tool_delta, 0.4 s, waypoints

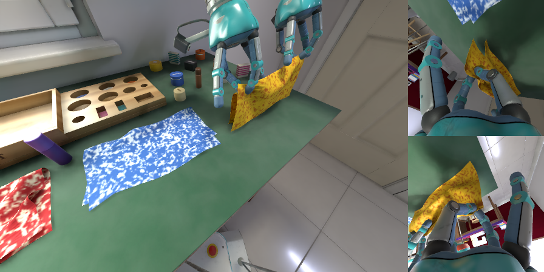R 232 118 365, 31 85 -43, 65 -52 -55, 0, tips 0 -8 120, 76 0 122, 0 4 118, -83 0 119. L 77 135 248, 32 87 -39, -65 50 57, 0, tips 0 4 124, 76 0 122, 0 -8 124, -75 0 122. Base. Head -8 48. Camera 1002, 0 74 67, 100 0 0

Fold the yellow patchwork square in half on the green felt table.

R503485500500500500500t500525479i500500500m500468467r498500499 L498515500500500500500t500465467i500500500m500543449r499500501
